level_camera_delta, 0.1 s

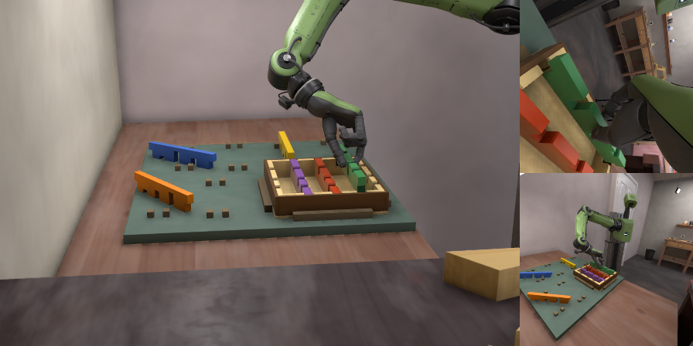R 166 390 1318, 8 80 -59, 100 -4 8, 0, tips 23 39 125, 23 64 125, 6 43 74, -10 41 66. Base. Camera 483, 0 30 95, 100 1 0

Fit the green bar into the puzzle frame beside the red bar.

R501508500500500502500t501512495i498490496m500500499r500500500
